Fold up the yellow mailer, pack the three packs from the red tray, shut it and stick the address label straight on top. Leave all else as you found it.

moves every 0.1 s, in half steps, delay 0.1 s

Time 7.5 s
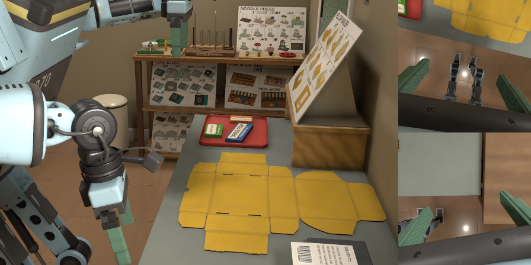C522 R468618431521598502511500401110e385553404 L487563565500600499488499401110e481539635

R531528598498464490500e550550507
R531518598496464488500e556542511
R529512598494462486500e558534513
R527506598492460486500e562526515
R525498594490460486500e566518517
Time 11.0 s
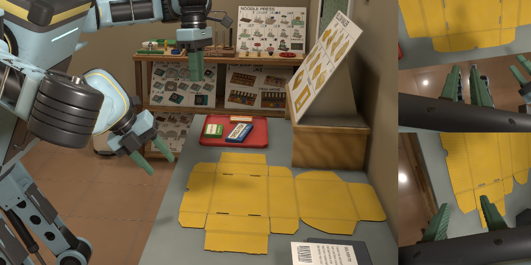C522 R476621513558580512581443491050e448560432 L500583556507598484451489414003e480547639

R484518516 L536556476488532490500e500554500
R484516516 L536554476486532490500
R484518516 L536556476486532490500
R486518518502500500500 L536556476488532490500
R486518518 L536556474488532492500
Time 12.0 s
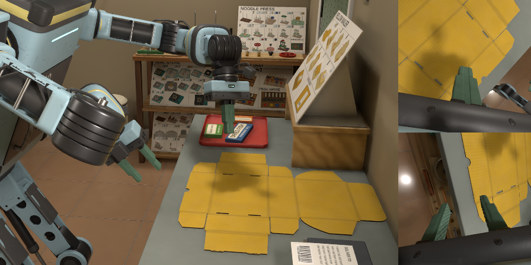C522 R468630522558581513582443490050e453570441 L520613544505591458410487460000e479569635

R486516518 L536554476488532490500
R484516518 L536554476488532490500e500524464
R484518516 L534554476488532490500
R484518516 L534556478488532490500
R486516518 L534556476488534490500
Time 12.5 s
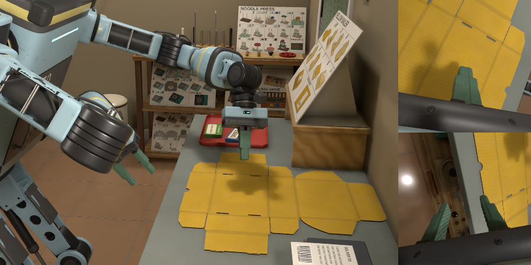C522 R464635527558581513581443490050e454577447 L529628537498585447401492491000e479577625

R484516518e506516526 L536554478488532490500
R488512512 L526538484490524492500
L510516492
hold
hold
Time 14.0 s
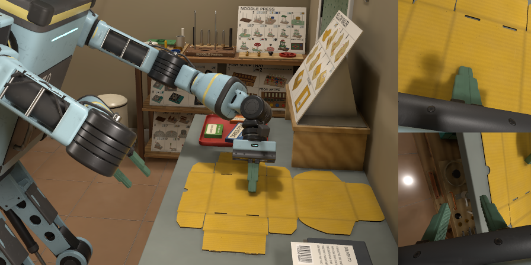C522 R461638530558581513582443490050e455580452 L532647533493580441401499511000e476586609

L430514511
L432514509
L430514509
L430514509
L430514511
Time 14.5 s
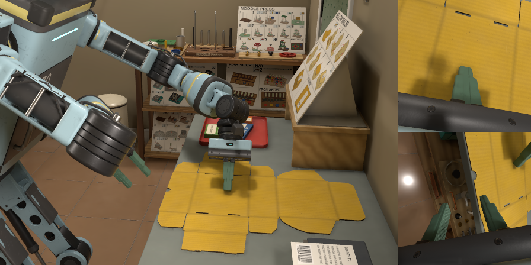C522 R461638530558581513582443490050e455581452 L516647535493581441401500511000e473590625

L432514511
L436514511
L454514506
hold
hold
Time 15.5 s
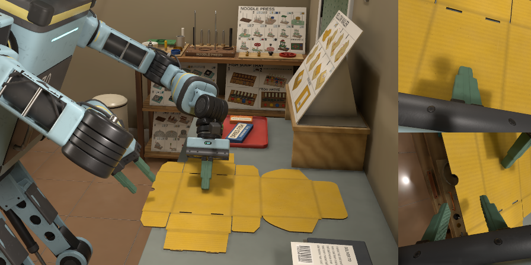C522 R466642528558581513582443491050e454580450 L504647536493580441401500511000e469592635

R532536490
R530536494e498502498
R524520496e502494500
R518498498
R510482500
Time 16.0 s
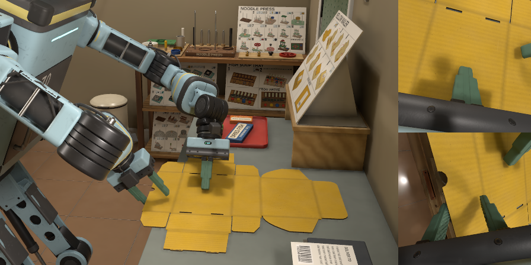C522 R473649526558581513582443491050e453580447 L504647536493580441401499511000e469592635

R508472500
R512466498
R518468498
R526478498500500498500
R532488498500500498460
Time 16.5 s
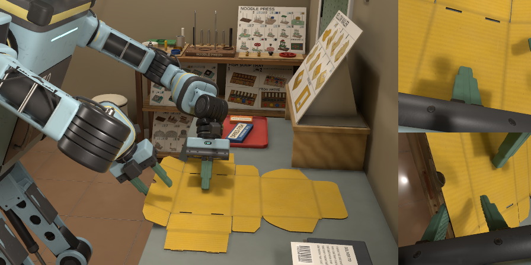C522 R475643526557581513582444491051e454576446 L504647536493580441401500511000e469592635

R526498498500500498460
R518502498500500498460
R512502498500502498468
R508500500
hold
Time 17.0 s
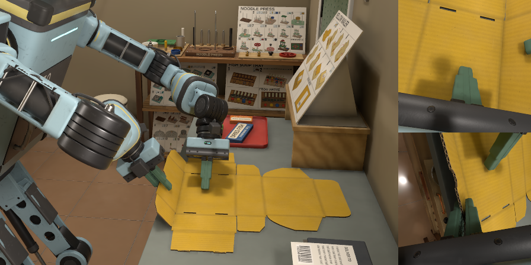C522 R480642525558580513581442491003e454574445 L504647536493580441401500511000e469592635

hold
R468488508502502516500e508488504 L512488498e512486492
R440472517504504530500e512478506 L534468498
R438464517506504536500e508472500 L566470509500500496500
R448470509506502538500 L580490523500500492500
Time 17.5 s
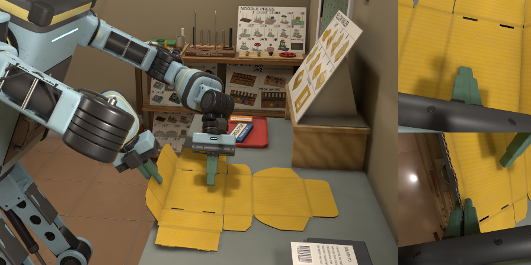C522 R472638527548587513588453490003e455572446 L509643536492581441401499512000e471590633

R464472504504500538500 L586502531498500490500
R478476502504500534500 L588504531498500490500
R488484502504500520500 L588506531500500488500
R496494500502500508500 L588504529500500488500
L586504529498500490500
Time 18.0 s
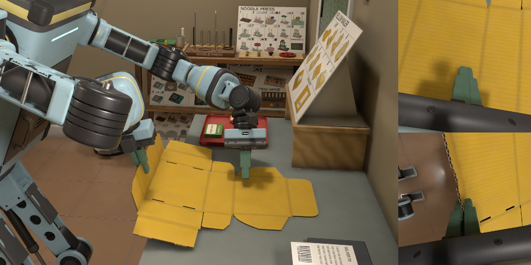C522 R465631528525595516596477488002e456565444 L533643545500581441401508512000e474587627

L582506527500498490500
R500502500 L550518517
R502496500502500502500 L516528506500500496500
R516466498502500508500 L502524500
R532432496502500512500
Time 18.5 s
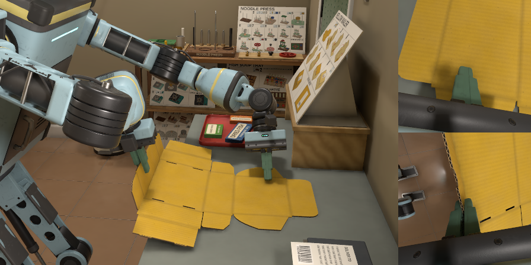C522 R465630528524596516597478489002e456565444 L546647550504580440402514512000e476585616

R546424494
R554430493e502446496
R554448495502502500500
R552462495502502502500
R550472495
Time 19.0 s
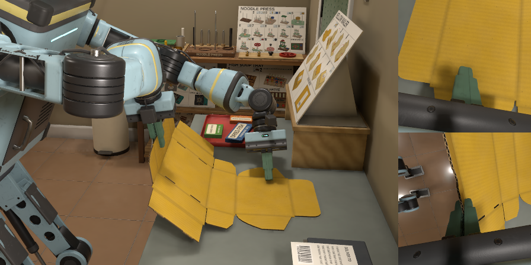C522 R476612527516597517598486489002e456552442 L547647550505580440402515511000e476586615

R550474493500504500500
R552480493 L496508500
R554486493500502502500
R554488493502502502500
R554488491500502502500
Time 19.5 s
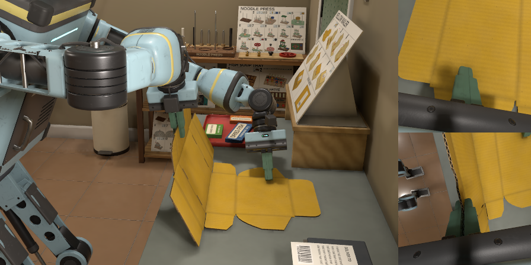C522 R488606525512598518599490489003e457549443 L547647550505580440402515511000e476586616

R556494491500502502500
R556500491502504504500
R554504491502504506500
R556506491502502506500e512502522 L496508500502500502500
R568514489502502512500e518506534
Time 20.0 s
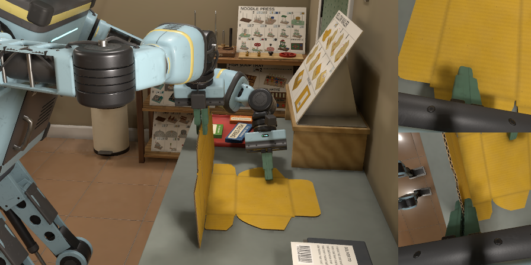C522 R502604524505598519599497489003e460549447 L547647550505580440402515511000e476586616

R582522487502504520500e525516552 L496504502
R580530485502504522500e527524564 L500476524e504486534
R570534487502504522500e525524572 L505440550e507472566
R548538489502502520500 L507416564e505466576
R528542494502502522500 L505412568e501464572
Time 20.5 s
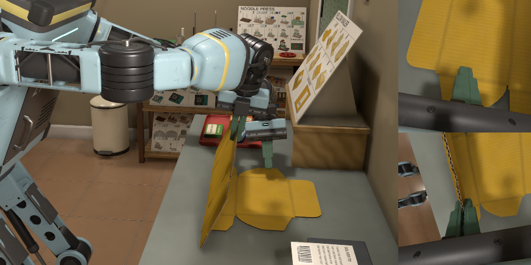C522 R521607522486597521598516489002e466552463 L547639557505580440402514511000e477583623

R508550496502502524500 L503418572e497466570
R498552500502500524500 L501426574e493468566
R496534500502500516500 L497428576
L495428576
R488502502498500494500 L489450562500498502500
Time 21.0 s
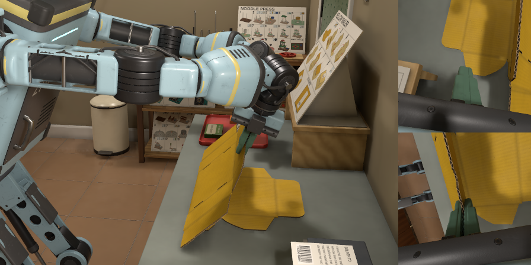C522 R523615521469592523593535489002e469558481 L547617578505580440402515511000e475574642

R474494502498500488500 L482472542500496504500
R468488502498500484500 L478484532500496504500
R466484502498500484500 L478484532500496504500
R462482504498498484500 L476484538500494504500
R450478507498498482500 L463488546500492506500
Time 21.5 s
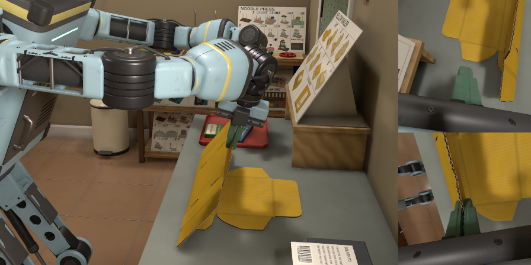C522 R516611522480596522597523488002e467555466 L542609589505580441401512508000e470571654

R438476507496500478500 L449490553500488508500e453490569
R426476509496500476500e471472434 L437488561500486508500e443486575
R414476509496500476500e471470440 L429486569498486508500e433484577
R406486511496498476500e471478450 L421492567498484510500e423482577
R402500511498498480500e478488462 L413504555498482512500e419480569
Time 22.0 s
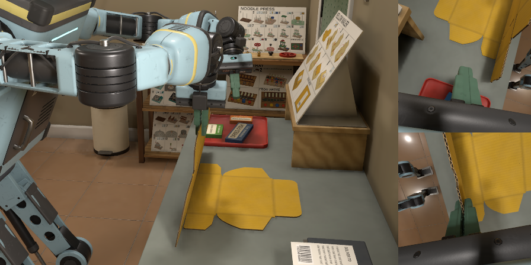C522 R497604524502598519599500487002e460549448 L525606606507580441400505495000e456568673

R400514511498500488500e484496474 L406514541498484512500e417476563
R402526513498500492500e492506486 L402524525498486510500
R406538513e498516494 L400530515498486510500
R408548511500498502500e500528500 L398532513498484510500
R418562511500498508500e502542502 L398532513498484510500
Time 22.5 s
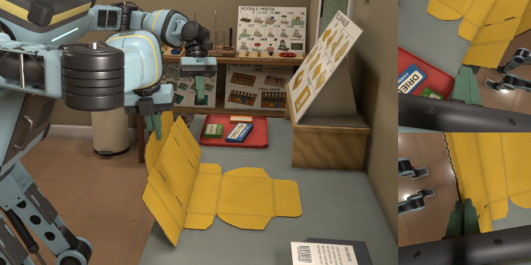C522 R471610527513598518599489488002e456549442 L498611614509580441402496479000e433561689

R428578511502500512500e502552508 L396532513498486510500
R444590507 L422524509498490508500
R460594504500500500500 L464510504
R492584502498500488500
R532562496498500476500
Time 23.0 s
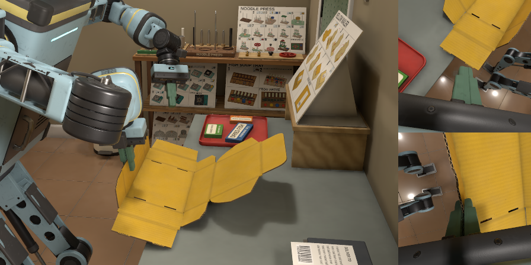C522 R455632529511598518599491488002e456563444 L479617616510580441405490470000e417551695

R566538491496500470500 L494510484496498498500
R584522489496500468500e502504504 L477524454492498496500
R580510489496500472500e502496502 L465534434490498494500
R564506491498500476500e500500502 L463538428490498494500
R540506496498500484500 L469538426488498494500
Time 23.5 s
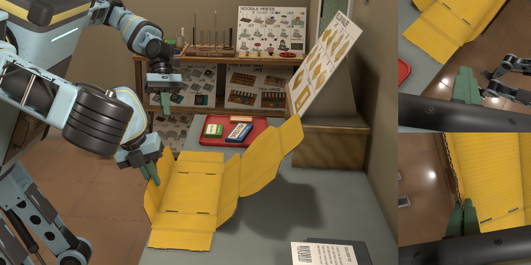C522 R474640527538591515592464488002e456568445 L474623605514576437405492469000e418554694

L479538424488498492500
L491538424490498488500
L503540422492498488500
L507532440494498490500
L504514472
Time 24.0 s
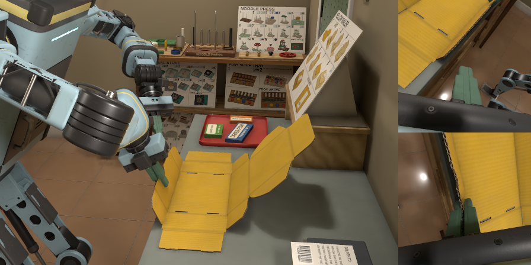C522 R477640527543589514590459489002e456569446 L472634583522568430405498468000e429572688

hold
hold
hold
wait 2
L502502500
hold
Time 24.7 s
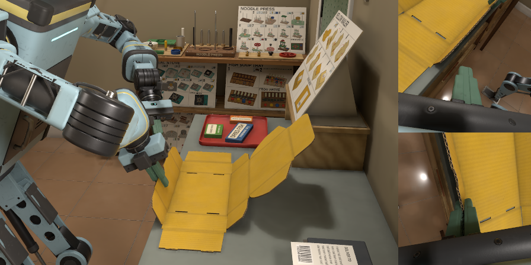C522 R477640527543589514590459489002e456569446 L472634583523568430405498468000e429573688

L502500500
hold
hold
L514520486500498500500
L526540470498494502500
L532546466496492504500
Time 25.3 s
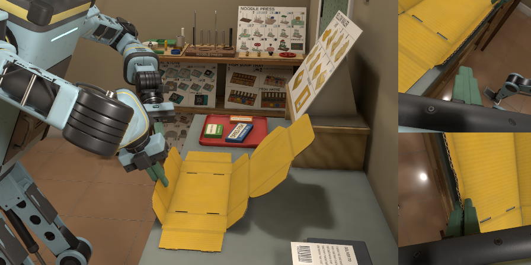C522 R477640527543589514590458489002e456569446 L474637580523568430406498467000e431575687

L534538476496488506500
L540518492496484512500
L546500504494480520500
L546490502494480526500
L544486494496482530500e534494484
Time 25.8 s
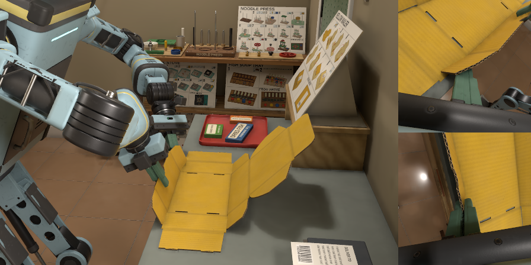C522 R477640527543589514590458489002e456569446 L485643577525567430413484454000e436583681

L540482482498484530500
L534484474498484530500
L524486464498484530500
L518490460498484530500
L512492458498484530500
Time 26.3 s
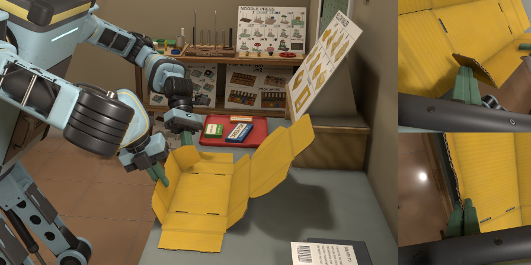C522 R477640527543589514590458488002e456569446 L494639570515571431429459442000e446585674

L502498458500484530500
L492502456500482530500
L484506456500482528500
L472510460500482528500
L466512466500484528500
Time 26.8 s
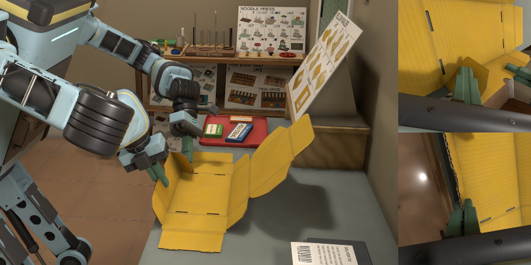C522 R477640527543589514590458488002e456569446 L492639559506574432454442433000e453590664

L476508480500490518500
L496502500
L528496532504498498500
L557490561508496494500e500466528
L569490575512494494500e502460528
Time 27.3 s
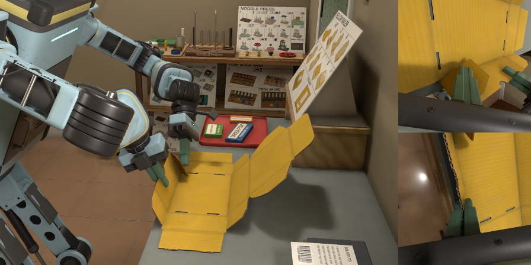C522 R477640527543589514590458489002e456569446 L492640560504575434465440428000e453591662

L571494573516492496500
L573498563524488496500
L577502557530486496500
L579508547530484498500
L580514537528482500500
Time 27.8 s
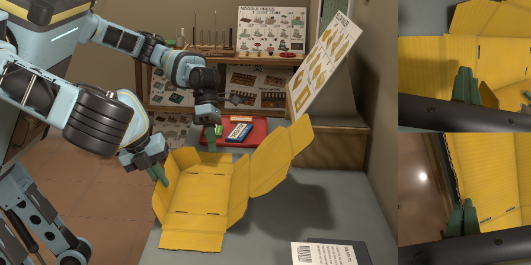C522 R477640527543589514590458488002e456569446 L514639579514588454473459413000e458583664

L584516523526484502500
L588514511520486504500
L588512495508490506500e545494434
L580510485498494506500
L550506477486498506500
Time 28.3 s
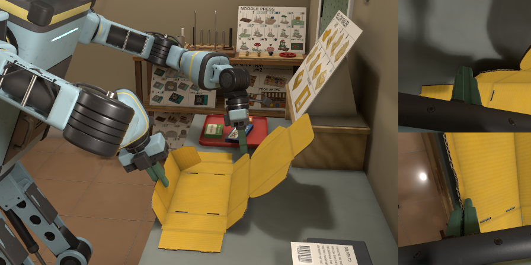C522 R477640527543589514590458488002e456569446 L535642582514594468484470406000e468582651

L518502472472504504500
L502504470466506502500
L494502470468504502500
L468504476472504498500
L444504485478504496500
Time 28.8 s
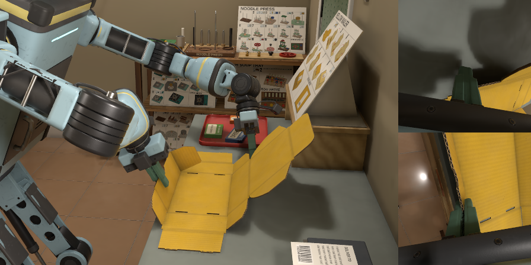C522 R477640527543589514590458488002e456569446 L538643574509583445482447417000e469587644

L430496495484504498500
L428490495486504500500
L430490483488504502500e468502540
L442484467490502502500
L455482448
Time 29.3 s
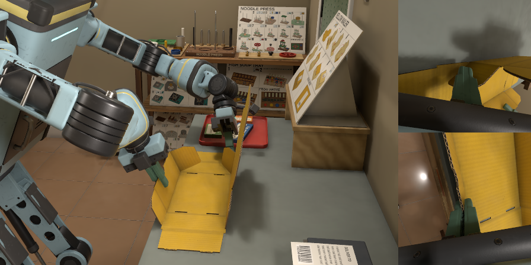C522 R477640527543589514590459488002e456569446 L520639570509573432479435427000e458590658

L469486440
L491494436
L511504438
L529516446
L540524456
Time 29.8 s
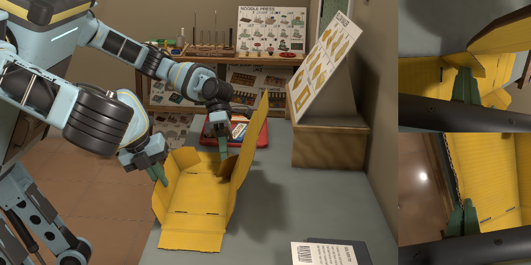C522 R477640527543589514590459488002e456569446 L519639555509573432479435427000e461592651

L526518476
L506502498500502498500
L480484536500506494500
L465472572500510488500
L475478592502518484500e467474582
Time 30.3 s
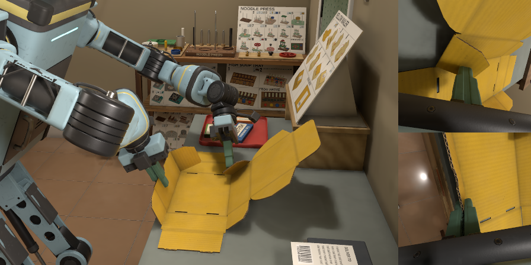C522 R477640527543589514590459488002e456569446 L520639556509573432475435428000e463593647

L491486598502524482500
L487478598502528480500
L475470592502528478500
L477472594504528478500
L487482598504530478500
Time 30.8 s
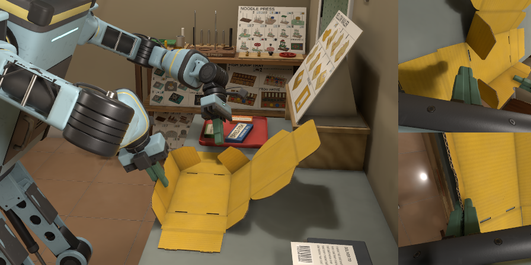C522 R477640527543589514590459489002e456569446 L513631585507573432444447437000e450584671

L501492598502530480500
L509498594502528480500
L507500558500518488500
hold
L500502500
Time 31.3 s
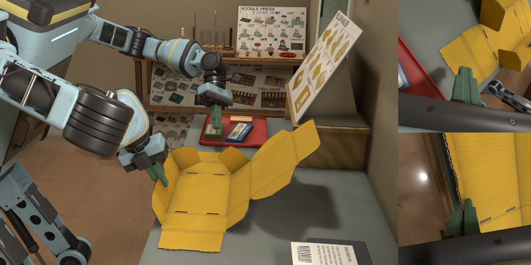C522 R477640527543589514590459489002e456569446 L513630604504573432426456449000e444581677

hold
hold
hold
R500492496510498500500 L502500500502510490500e504494500
R500480490520498500500 L504500498502520482500
R500474488526500500500 L504500498500524478500
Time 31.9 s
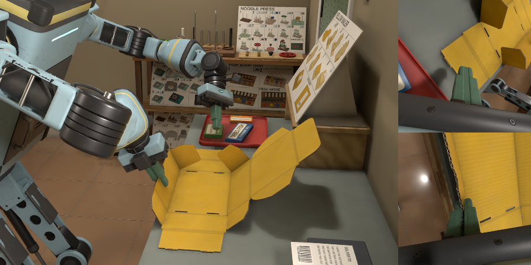C522 R477639526543588518590459487002e455569444 L514630604503574432421460453000e444580677

R498474490526500498500 L502500498500522480500
R498474490526500498500 L500500500500514488500
R498476490526500500500 L500500494500508494500
R498486494516500500500 L496500470500512492500
R498498500 L493500442502522486500
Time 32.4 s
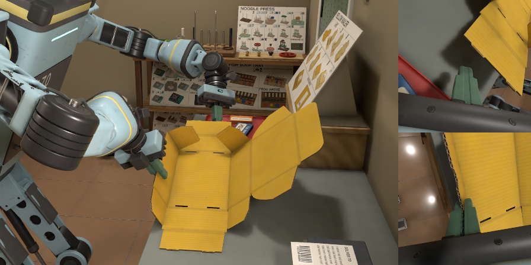C522 R477632523545581537589460479003e444567430 L514630602503573432411471465000e445581676

R500512506492502502500 L493502430502526482500
R502524510482502504500 L489500430500524482500
R502528512478500504500 L471498442500518482500
R500528514478498504500 L455496452500512482500e492498508
R500526512478500504500e539500552 L458500454498508482500
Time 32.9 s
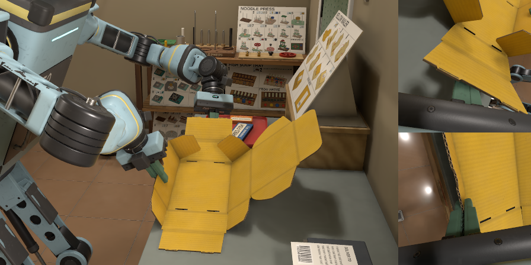C522 R477637525544586525590459484002e449569436 L509630585501574433402487484000e449585671

R502524510478500504500e537498550 L467502446498506480500
R504514506 L477506438498508482500
L487506432500512484500
L491506432500516482500
L491506436500518482500
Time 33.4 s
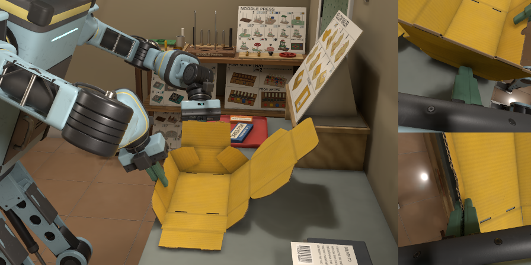C522 R477640527542589515591459489002e456569445 L503631567508573432400507495000e451590666

L496506462502512490500
L498502494502504496500
L502492544510500494500
L501480586518498488500
L483466596522498486500
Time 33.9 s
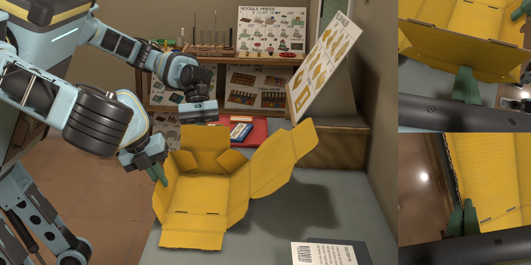C522 R477640527542589515591459489002e456569445 L502630569511576436401515501000e452589665

L457460578522498486500
R500504500 L434462535522498486500
L420472489524498488540
L418482455524498488500e534516468
L425492437524498486500
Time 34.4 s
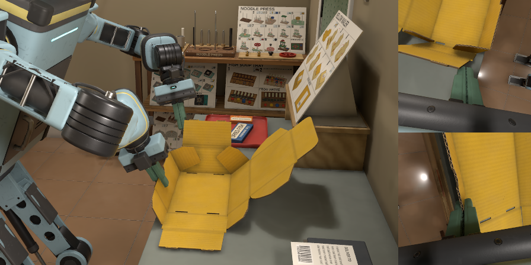C522 R477640527543589515590459489002e456569445 L486621579523586454404527503008e445580677

L451508423522498486500
L473524412522498486500
L487536406522498486500
L491538412522498486500
L495524446514500492500
